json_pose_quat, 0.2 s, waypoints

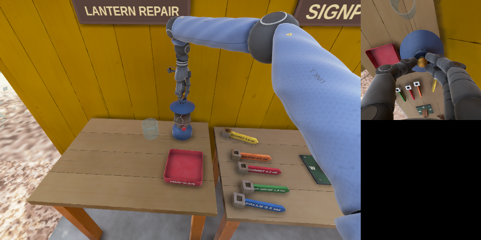R 971 64 314, 0 0 -100, 94 -34 0, 18, tips 0 -20 177, 15 20 179, -15 20 179. Camera 145 5 801, 77 7 -63, 8 -100 0
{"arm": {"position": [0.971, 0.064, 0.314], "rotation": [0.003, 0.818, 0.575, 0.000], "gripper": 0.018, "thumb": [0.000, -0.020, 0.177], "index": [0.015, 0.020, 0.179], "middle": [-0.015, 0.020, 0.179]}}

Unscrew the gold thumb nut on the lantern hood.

{"arm": {"position": [0.970, 0.064, 0.314], "rotation": [0.002, 0.794, 0.608, 0.000], "gripper": 0.000, "thumb": [0.000, -0.007, 0.172], "index": [0.015, 0.011, 0.175], "middle": [-0.015, 0.012, 0.175]}}
